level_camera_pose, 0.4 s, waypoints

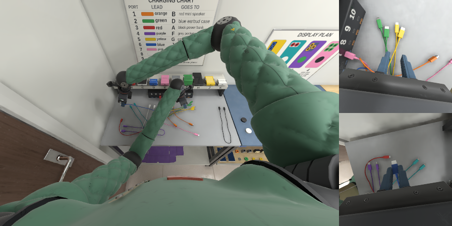R -305 607 504, -34 94 -1, -4 -1 100, 15. L 112 680 553, 32 95 8, 22 0 -98, 28. Base. Head -9 54. Camera 1549, 0 82 58, 100 0 0
R424652376466594499496499600015 L528670388532595508522500402028 B500500500 E500500

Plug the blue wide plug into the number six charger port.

R424652376466594499496499600000 L532683389522597504514501401023
